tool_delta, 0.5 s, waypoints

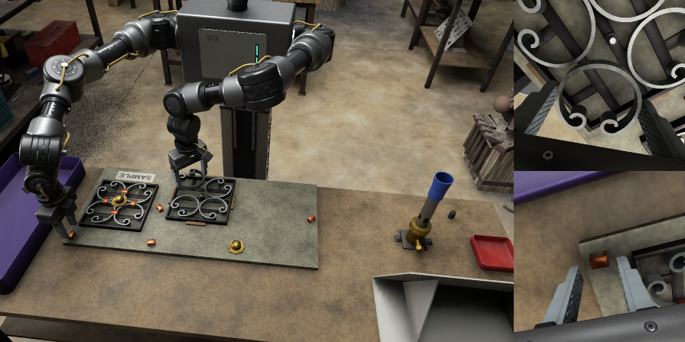R -519 878 686, 0 100 0, 14 0 99, 38. L -191 860 885, 1 100 0, -78 1 -62, 86. Base. Camera 1798, 2 68 73, 100 -2 0

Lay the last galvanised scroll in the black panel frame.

R500500500500500500500 L499502512499499499489
